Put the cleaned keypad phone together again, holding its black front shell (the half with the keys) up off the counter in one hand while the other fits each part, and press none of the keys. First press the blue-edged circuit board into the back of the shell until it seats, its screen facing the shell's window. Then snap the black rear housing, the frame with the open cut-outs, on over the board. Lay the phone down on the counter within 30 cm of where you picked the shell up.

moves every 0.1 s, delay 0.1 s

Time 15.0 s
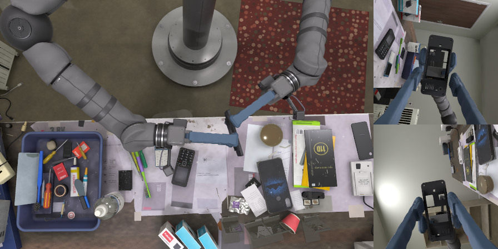C583 R532675264600500493500600501050e416636321 L531675274419500441500400501051e602683394

hold
hold
hold
R500500500500500500518
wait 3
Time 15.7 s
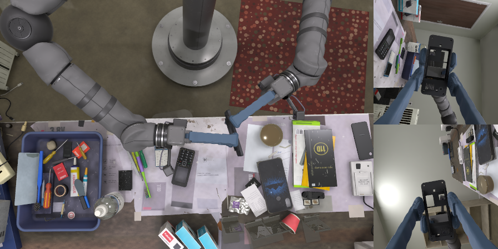C583 R533675264600500493500600501051e416636321 L531675274419500441500400501051e602683394

hold
hold
R497500499 L504500501
R491501497 L512500503
R481503494 L521503506501501497500
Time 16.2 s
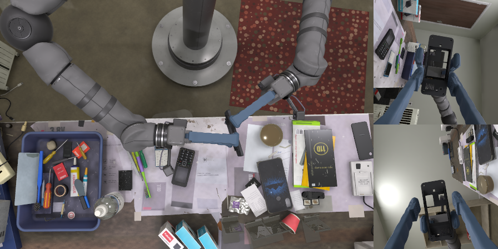C583 R532675264600500493500600501068e416636321 L531675274419500441500400501051e602683394

R470506491499500500500 L528507508501502492500
R464510491496500503500 L526513506501504483500
R463513493490498506500 L518521504501507474500
R466515496479497512500 L509527500501509466500
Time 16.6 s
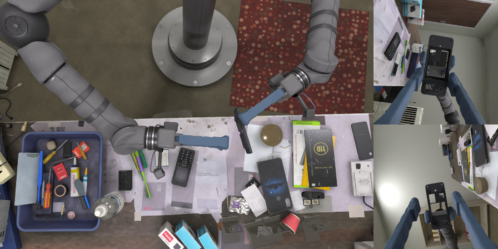C583 R523677261600501493499600498068e413635323 L539677277418508443490401500051e611679394

R470516500468495518500 L503532498502510460500
R473517503458492523500 L500535497502510457500
R475517506452489527500 L499535496502510456500
R475517506450486528500 L500535495502509456500
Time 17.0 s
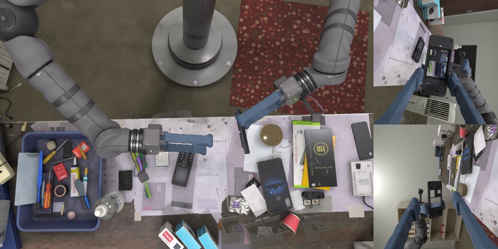C583 R514682261598518495482592464068e408630325 L539687276423543452450413502051e618666384

R475517506449482529500 L500534495502509456500
R475517507451478529495 L499533495502510455500
R475517507452474529500 L499533494502510455500
R474516507454471529492 L498533493502510456500
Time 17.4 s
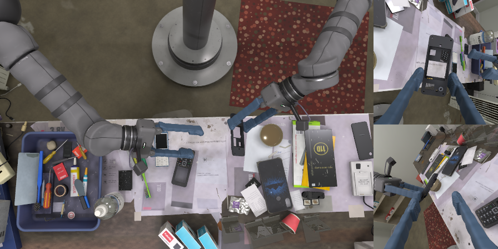C583 R507687263591542496471557423068e404624327 L539697275443572459420441507051e615657375

R474516506457467529500 L497533493502509458500
R474517506459464529500e500480497 L496530493501508463500
R474517506462461529500 L496525494501506470500
R474517506465458529500 L497517495500504480500
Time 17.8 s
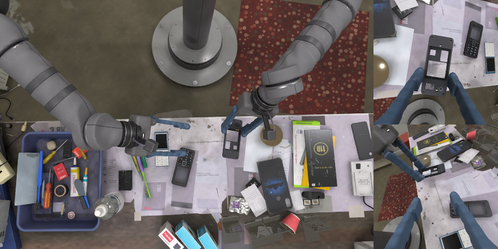C583 R499692265575566497492505400060e402618328 L538708273477591466403482516051e601647363

R473516507468455529500 L499509497500502489500
R473516506472453528500 L499504499
R473515507475451528500 L500502500
R473516506479450528500
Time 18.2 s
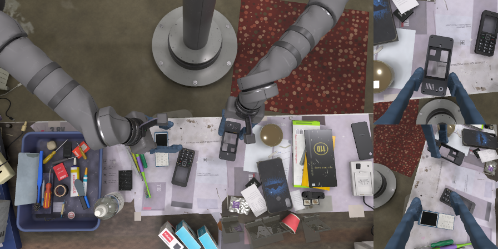C583 R490698268549587499548472417060e405613326 L537712272493594466402500519051e592645360

R475517505482448527500e520486483
R479520503486447527500
R485525499490448526500
R491527496493454523500
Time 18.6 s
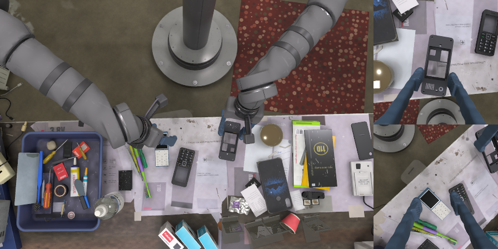C583 R483703270525597500587478456060e409610322 L537712272493594467402500519051e592645360

R496525495496464518500
R498519496498476512500
R499511497499487507500
hold
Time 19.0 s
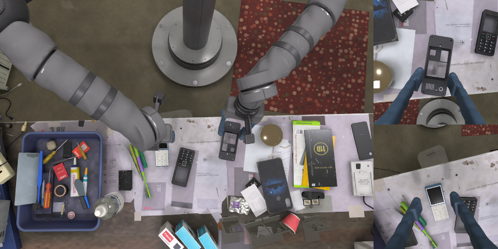C583 R481711268502600500600498501060e421609314 L537712272493594467402500519051e592645360

hold
hold
hold
R500504501 L500505500
R500508501 L500510500
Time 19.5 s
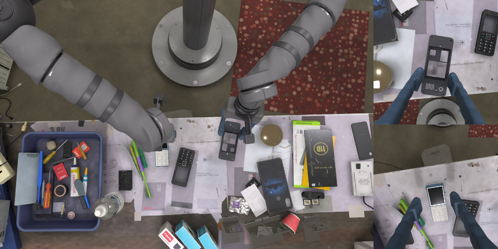C583 R481712268500600500600500504060e422609314 L537712272493594467402499519051e592645360

R500516500 L500518500
R500521500 L500523500500500499500
R500524500 L500524500
R500523500 L500521500
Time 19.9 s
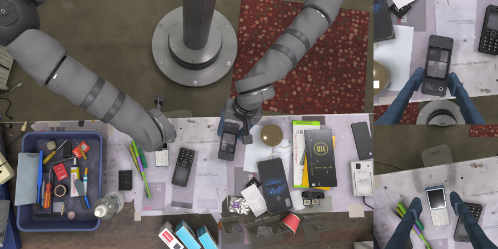C583 R481717268500600500600500504060e423612313 L537718272493594467402500520051e590647361

R500519500 L500515500
R501515500 L500509500
R500510500
hold
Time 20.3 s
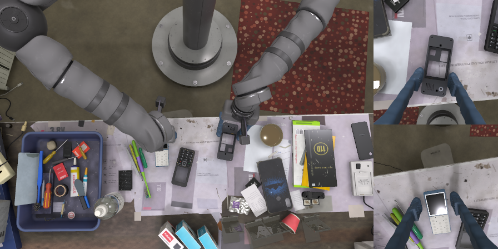C583 R481723268500600500600500504060e425614312 L537722272494594467402500519051e589649361

R500503500
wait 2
R500501500500500500490 L500500500500500500517
R500501500500500500490
R500501500500500500490
hold
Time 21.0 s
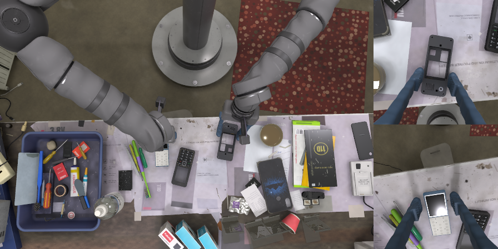C583 R481723268500600500600500504060e425615312 L537722272494594466402500519051e589649361

hold
hold
hold
hold
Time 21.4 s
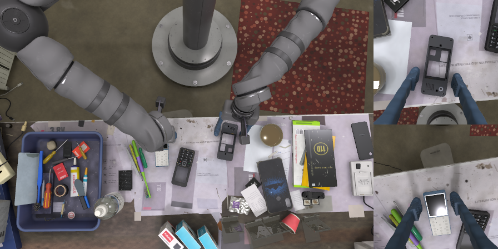C583 R481723268500600500600500504060e425615312 L537722272494594466402500519068e589649361

R500501500500500500479
hold
hold
hold
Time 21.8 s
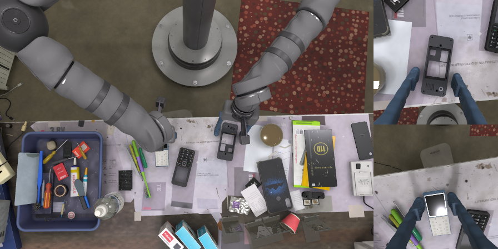C583 R481723268500600500600500504045e425615312 L537722272494594467402500519068e589649361

hold
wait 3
R499496500 L500495500
R500490500 L500488500500500502500
R500479501501499496500 L500477501500499506500
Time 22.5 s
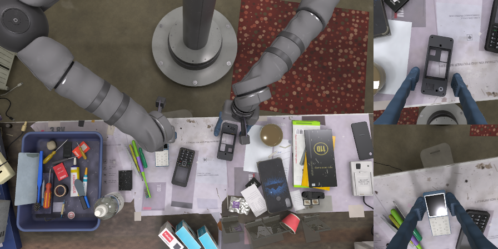C583 R481723268500600500600500504042e425615312 L537722272494594467402500519068e589649361

R502468503502498490500e478487512 L500469502501498513500
R505459507505496480500 L500464503502497523500
R512455511507494472500 L499463504502496533492
R523455514509493464500 L501463505503495540500
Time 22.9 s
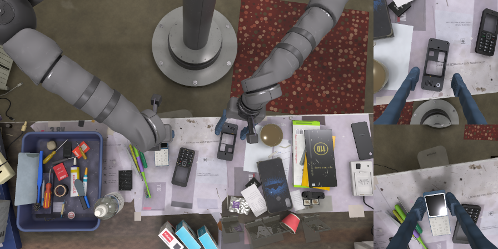C583 R481715269508600502599492506042e419611315 L537714272484593467402489518068e596648362

R535457516510492459500 L502462505503494544500
R544459516510492457500 L505462505503494546500
R549461515510492456500 L507462505502494547500
R551461515510492456500 L509462505502494548500
